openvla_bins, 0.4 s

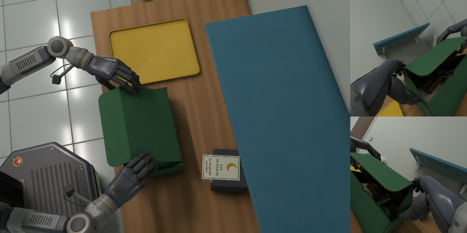R -107 148 1147, 41 -28 87, 53 -71 -47, 77, tips 16 1 124, 21 93 125, 4 92 125, -13 93 122, -27 94 107. L -158 -80 1233, 60 59 54, -68 2 73, 76, tips 15 -1 124, 21 -94 125, 4 -92 125, -12 -92 121, -27 -90 109. Base. Camera 1258, -1 -36 -93

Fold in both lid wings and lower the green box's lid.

128 128 128 128 128 128 199 128 128 128 128 127 129 128 128 128 128 128 128 128 128 128 102 113 96 119 123 115 149 128 117 128 128 128 128 128 138 128 128 138 128 128 140 129 128 128 128
